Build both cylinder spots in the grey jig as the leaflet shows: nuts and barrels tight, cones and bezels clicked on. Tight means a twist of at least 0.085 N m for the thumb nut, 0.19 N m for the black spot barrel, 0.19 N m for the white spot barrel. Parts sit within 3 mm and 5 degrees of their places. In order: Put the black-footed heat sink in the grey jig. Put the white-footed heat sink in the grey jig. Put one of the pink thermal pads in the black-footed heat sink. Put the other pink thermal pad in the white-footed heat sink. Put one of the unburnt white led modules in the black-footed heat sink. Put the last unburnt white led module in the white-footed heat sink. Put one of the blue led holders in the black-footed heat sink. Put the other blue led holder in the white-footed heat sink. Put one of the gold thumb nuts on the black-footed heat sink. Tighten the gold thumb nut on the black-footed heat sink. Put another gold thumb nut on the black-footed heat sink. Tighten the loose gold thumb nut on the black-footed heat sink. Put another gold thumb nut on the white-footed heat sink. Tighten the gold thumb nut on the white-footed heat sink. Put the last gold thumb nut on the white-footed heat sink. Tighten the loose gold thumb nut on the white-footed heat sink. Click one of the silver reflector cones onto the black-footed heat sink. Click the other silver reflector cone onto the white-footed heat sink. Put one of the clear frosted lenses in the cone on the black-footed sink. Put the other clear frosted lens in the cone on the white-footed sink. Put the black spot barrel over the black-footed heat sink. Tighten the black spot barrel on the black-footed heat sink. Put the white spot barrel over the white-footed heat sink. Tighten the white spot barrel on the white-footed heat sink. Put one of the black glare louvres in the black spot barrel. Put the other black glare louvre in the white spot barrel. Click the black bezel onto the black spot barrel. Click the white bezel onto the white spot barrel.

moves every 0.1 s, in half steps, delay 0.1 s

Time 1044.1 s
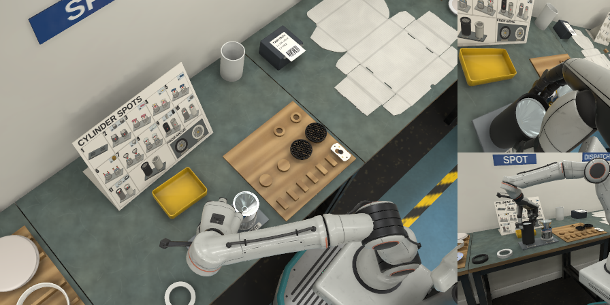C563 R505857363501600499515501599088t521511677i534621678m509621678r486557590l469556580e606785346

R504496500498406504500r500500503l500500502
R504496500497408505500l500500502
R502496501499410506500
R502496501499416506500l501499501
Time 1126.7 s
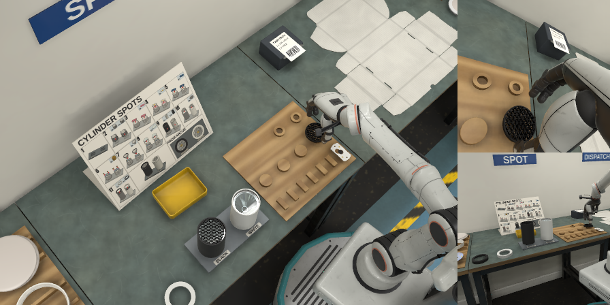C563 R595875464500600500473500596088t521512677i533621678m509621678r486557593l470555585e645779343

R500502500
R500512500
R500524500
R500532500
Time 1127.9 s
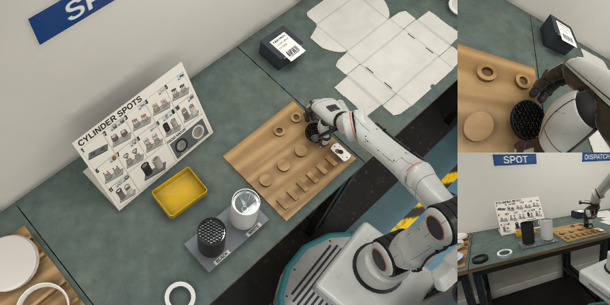C563 R594884464500600500472500596088t521512677i533621678m509621678r486557593l470555585e644778346

Rt500512500i500488500m500488500
Rt500504500i500494500m500494500
Rt500502500i500499500m500499500r500500499l500500499
Rt501507500i500499500m500499500r500501496l500501497
Rt501510499i500498499m500498499r500500496l501501496
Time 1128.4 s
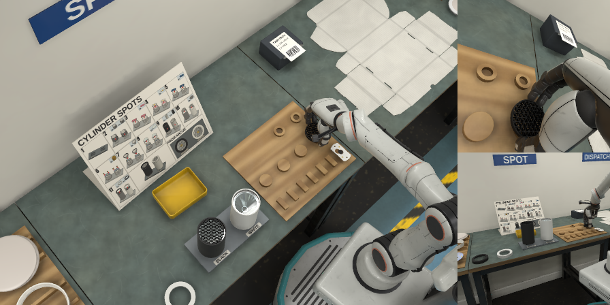C563 R594884464500600500472500596072t521519677i533612678m509613678r486557593l470555584e644778346

Ri500497500m500497499r500500496l501501496
Rt500510499i500494500m500494499r499500496l501501496
Rt500509499r499500496
Rr500501496l500501497
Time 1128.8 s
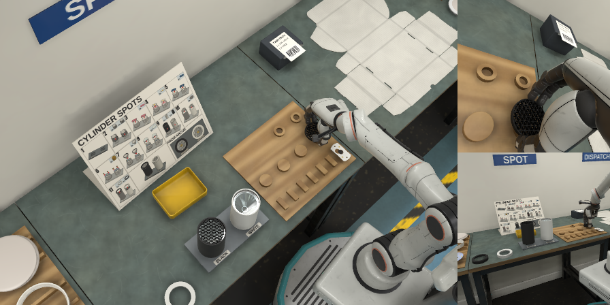C563 R594884464500600500472500596070t522522676i534613678m509613678r486557588l470557579e644778346

Rr500501496l500501497
hold
R501500498r500501497l500501497
hold
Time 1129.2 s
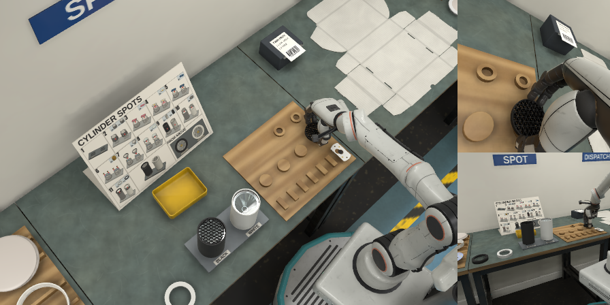C563 R594884464500600500472500596069t521522676i534612678m509612678r486558583l469558575e644778346

Rr499502498l500501498
hold
hold
R499486497i499495499r500502499
R496474494
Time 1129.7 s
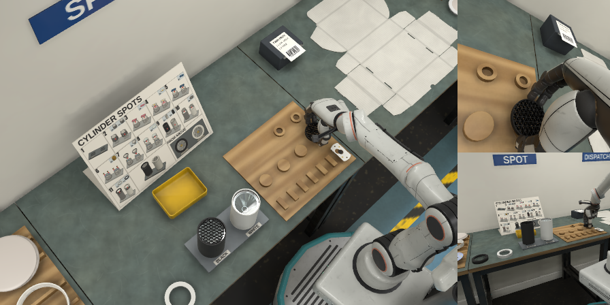C563 R594884464500600500472500596069t521522676i534612678m509612678r485560580l469559573e644778346

R483464479500494500500
R469462461500486500500
R453456445500482500500
R444454432498480499500
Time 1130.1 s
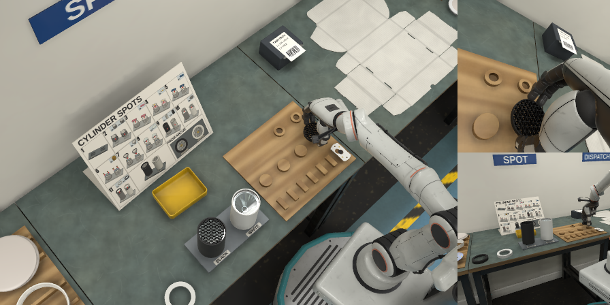C563 R591877459500600500468500595069t521522676i534612678m509612678r486561580l469559573e647779341

R440454426498478499500
R438454425498478499500
R438456425497478501500
R436456424497478501500
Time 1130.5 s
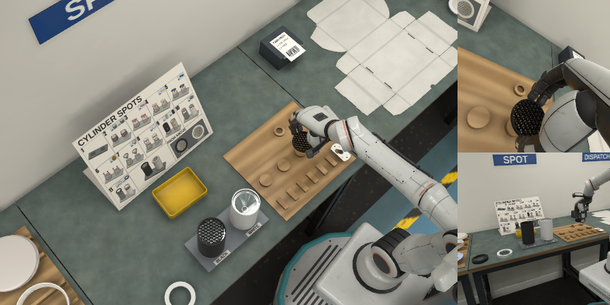C563 R578867444502600501454499589069t521522676i534612678m509612678r486561580l469559573e655781333

R434456423496478500500
R434458423496476500500
R435458421497476501500
R437460422496478503500
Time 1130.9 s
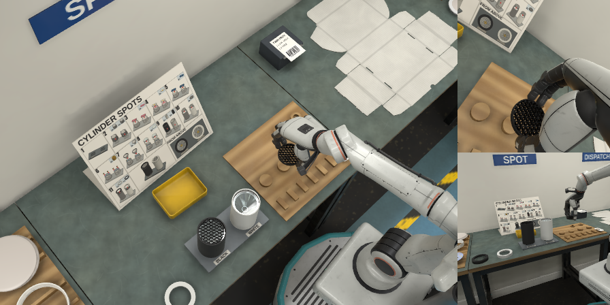C563 R564858427502600502439500580069t521522676i534612678m509612678r486561580l469559573e662783333

R437462422495478502500
R434462423496478500500
R434464423497478501500
R433466420497478501500
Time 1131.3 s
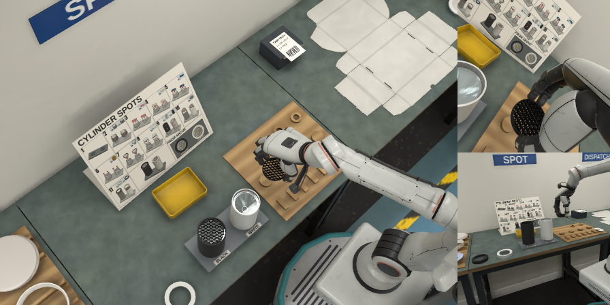C563 R550849410502600502427501569069t521522676i534612678m509612678r486561580l469559573e665783338

R436472424497478501500
R441478428496480503500
R449486439496482503500
R461494451497486501500
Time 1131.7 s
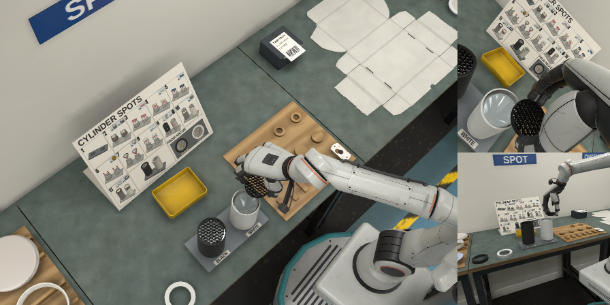C563 R536843393502600502417501556069t521522676i534612678m509612678r486561580l469559573e663781344

R473506468497490501500
R484512482497492501500
R494510493
hold
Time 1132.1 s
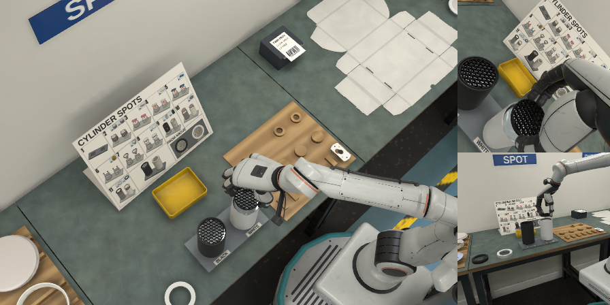C563 R530844385503600502413501549069t521522676i534612678m509612678r486561580l469559573e660780347

hold
R502498501499500502500
R502500501496500503500
R504508502491500505500
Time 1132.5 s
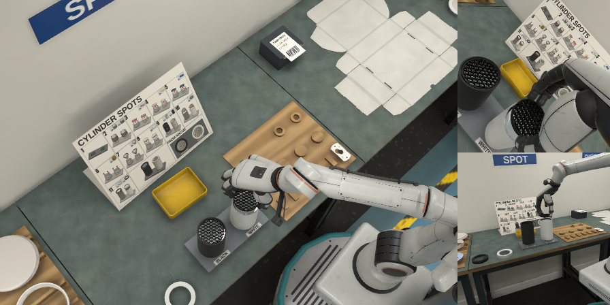C563 R530844385502600501413501549069t521522676i534612678m509612678r486561580l469559573e660780347

R505516504483500508500
R504516506481500509500
R504516506483500508500
R503514504490500507500
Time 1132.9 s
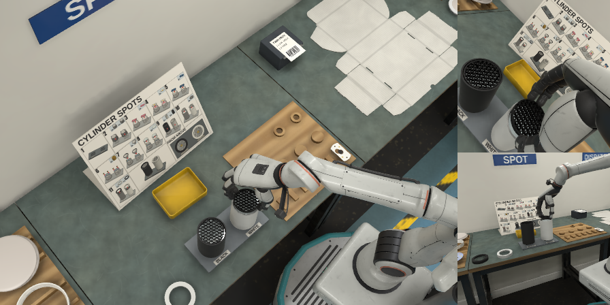C563 R530847385497600490412502548069t521522676i534612678m509612678r486561580l469559573e660780345

R502510501
R502504501
R504502502
R505502504
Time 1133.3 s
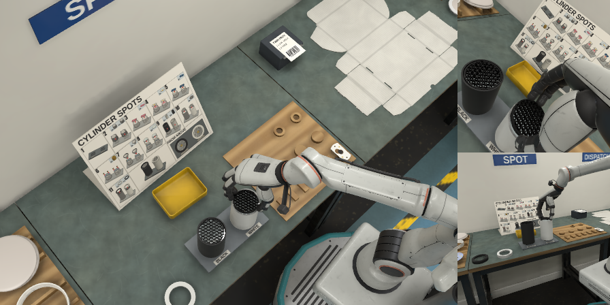C563 R530849385494599486412502548069t521522676i534612678m509612678r486561580l469559573e661780344

R505502504t500507500i500496500m500496500
Rt500503500i500499500m500499500
R504502502499502497500t500499500i500501500m500501500
Ri500502500m500501500
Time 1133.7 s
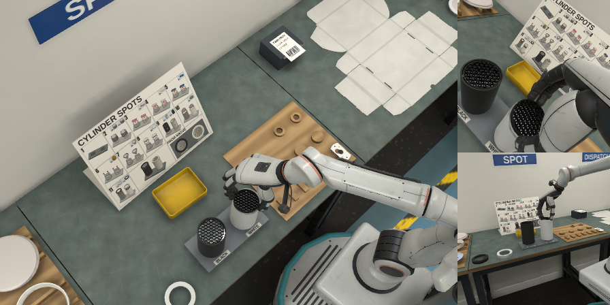C563 R530849386494599486412501548070t521521677i534612678m510613678r486561580l469559573e661781344

Rt500498500i500502500m500502500
hold
Rt500498500i500502500m499502500
R501498503t500497500i500503500m499503500
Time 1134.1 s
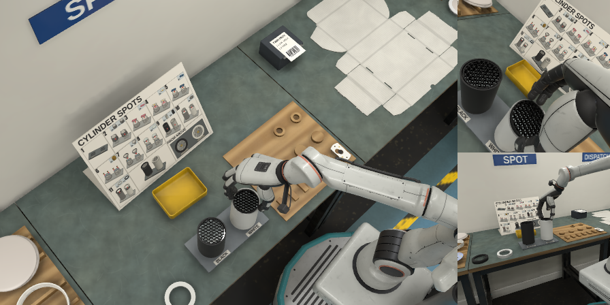C563 R530849386495599486413502548074t521519677i534614678m510615677r486561580l469559573e661781344

R501494503m499503501
R502488501r500499502l500499502
R502486501m500499500r500500505l500500504
R502490501m500499500r500499506l500498505
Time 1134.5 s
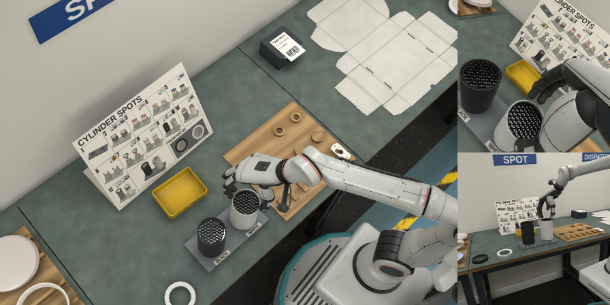C563 R530848386495599486413503549080t521516677i534617678m509618678r486561580l469559573e660781344

Rr500495506l501497508
Rr500496506
Rr500499507l502498504
R500496500t500497500i500503500m500502500l501500502
